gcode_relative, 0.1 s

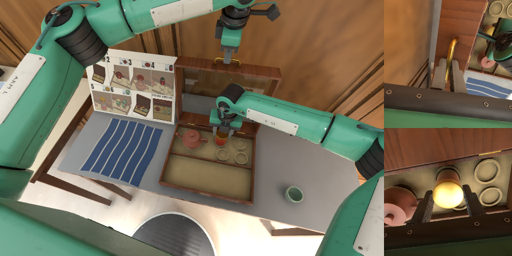R 565 -96 885, -1 0 -100, 11 -99 0, 50. L 686 -52 1143, 15 3 -99, -98 -11 -15, 8. Base. Camera 193 -109 1507, 49 19 -85, 32 -95 -2

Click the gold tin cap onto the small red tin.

T1 G91 G1 X0.0 Y0.0 Z-1.4 A0.0 B0.0 C0.0 S64.6
